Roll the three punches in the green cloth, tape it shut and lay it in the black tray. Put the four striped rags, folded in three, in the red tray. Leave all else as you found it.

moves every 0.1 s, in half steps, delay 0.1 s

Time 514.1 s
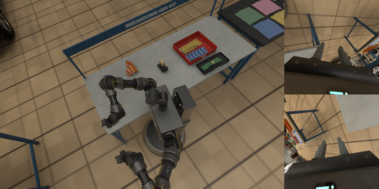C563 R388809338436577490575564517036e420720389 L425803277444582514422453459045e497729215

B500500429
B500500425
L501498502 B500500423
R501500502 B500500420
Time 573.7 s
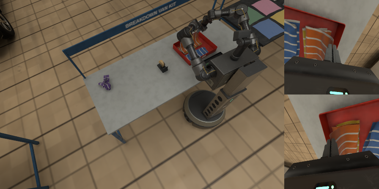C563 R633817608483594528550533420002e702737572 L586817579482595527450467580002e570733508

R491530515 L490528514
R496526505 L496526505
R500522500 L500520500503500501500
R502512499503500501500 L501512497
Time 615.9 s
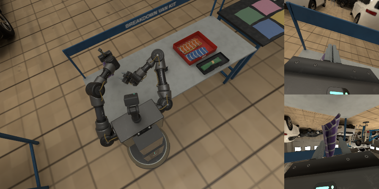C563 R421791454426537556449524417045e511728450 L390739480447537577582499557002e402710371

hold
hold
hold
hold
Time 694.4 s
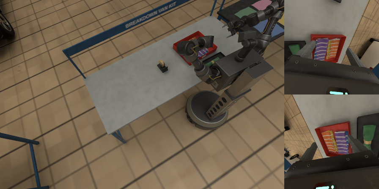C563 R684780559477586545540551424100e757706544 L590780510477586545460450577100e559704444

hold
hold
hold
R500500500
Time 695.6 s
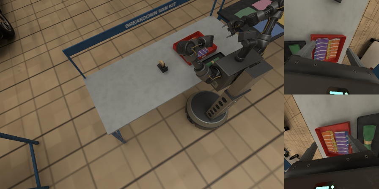C563 R684780559477586545540550423100e757706544 L590780510477587544460450577100e559704444

hold
hold
hold
hold
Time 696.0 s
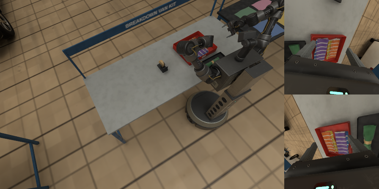C563 R684780559477586545540550423100e757706544 L590780510477587544460450577100e559704444

done
